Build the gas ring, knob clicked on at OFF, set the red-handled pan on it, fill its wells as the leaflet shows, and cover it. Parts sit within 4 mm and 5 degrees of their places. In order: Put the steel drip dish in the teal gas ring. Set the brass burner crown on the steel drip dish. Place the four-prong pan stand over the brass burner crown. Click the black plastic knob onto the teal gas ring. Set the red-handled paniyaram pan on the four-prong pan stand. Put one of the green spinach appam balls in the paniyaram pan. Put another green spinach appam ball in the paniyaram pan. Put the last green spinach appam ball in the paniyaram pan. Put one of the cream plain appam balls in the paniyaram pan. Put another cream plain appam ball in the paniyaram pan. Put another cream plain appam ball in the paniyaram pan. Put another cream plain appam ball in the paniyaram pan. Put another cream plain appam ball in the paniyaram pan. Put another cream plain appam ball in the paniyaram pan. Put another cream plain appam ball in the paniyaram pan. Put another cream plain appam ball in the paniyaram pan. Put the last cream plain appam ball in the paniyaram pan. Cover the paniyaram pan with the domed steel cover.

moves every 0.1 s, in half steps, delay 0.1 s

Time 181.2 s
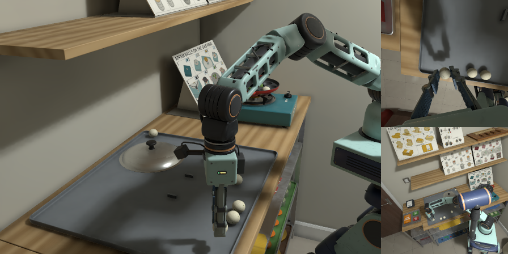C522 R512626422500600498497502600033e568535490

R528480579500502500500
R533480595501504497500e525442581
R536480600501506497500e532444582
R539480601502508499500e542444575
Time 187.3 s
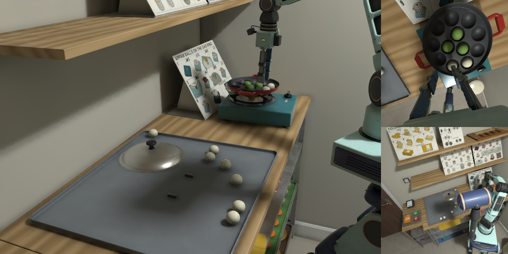C522 R566596610495600503547500588043e637500556

R440504408503472508500
R441506405501472509500
R441512409502470511500e496490479
R442516411502468511500
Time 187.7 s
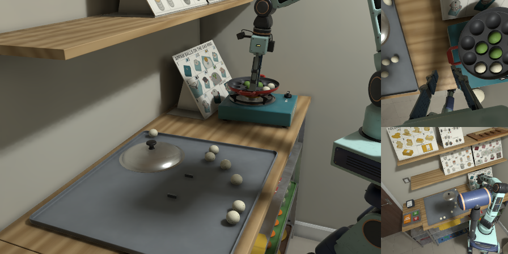C522 R554597589488599503526500596043e635497548

R442524411500468512500
R441532412500466512500
R443538415500468512500
R444542417497468511500
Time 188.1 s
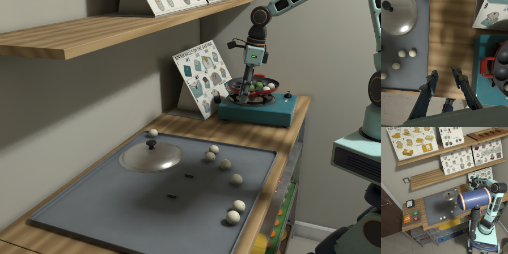C522 R541604570479598500502500600043e632497547

R444546417497470511500
R442546418497472511500
R445544419499474510500
R445544419499476510500
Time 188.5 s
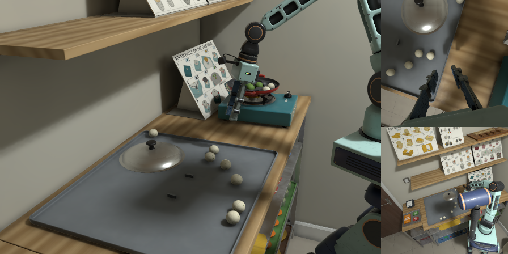C522 R529614552473596494480501598043e624501552

R444542417498478508500e448528518
R444540422498480508500
R455534436498484508500
R466526448499488506500
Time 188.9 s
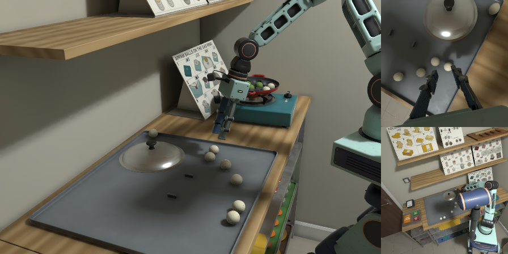C522 R518622535469594488466501594043e612506554

R475518464
R482512476499498503500
R489508486
R495506492
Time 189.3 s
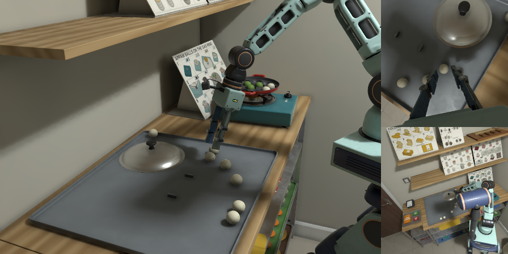C522 R514626528468594487463500593043e607508553

R493504493
R495502496
R499502498
hold
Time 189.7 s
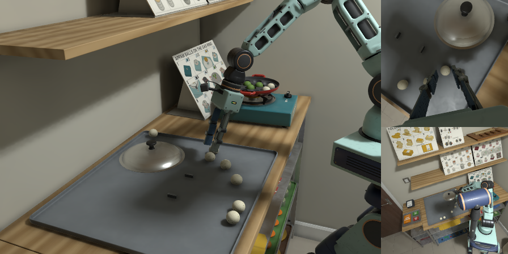C522 R513626527468594487463501593043e605509552

hold
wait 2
R497516499
R494532499
R493536497
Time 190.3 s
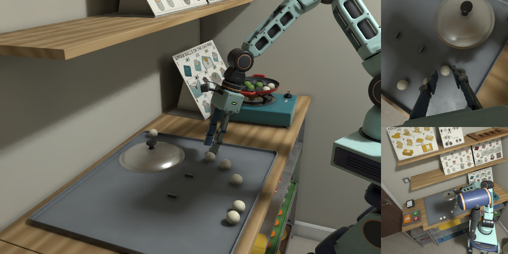C522 R513629527468594487463500593043e603510553

R496530498
R497520499
R498514501
R497510499
